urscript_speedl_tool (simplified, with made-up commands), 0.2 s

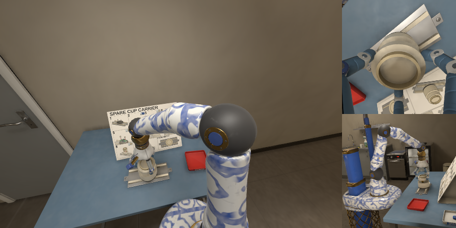R -124 570 337, -1 100 0, -56 0 83, 83, tips 0 -51 147, 42 24 146, -42 24 146. Base. Camera 678, 0 60 80, 100 0 0

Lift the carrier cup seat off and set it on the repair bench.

speedl(in_tool([0.013, 0.002, -0.114, 0.00, 0.00, 0.00]), a=5)
rq_move(133)
set_thumb([0.000, 0.000, 0.000])
set_index([0.000, 0.000, 0.000])
set_middle([0.000, 0.000, 0.000])
set_base([0.000, 0.000, 0.00])
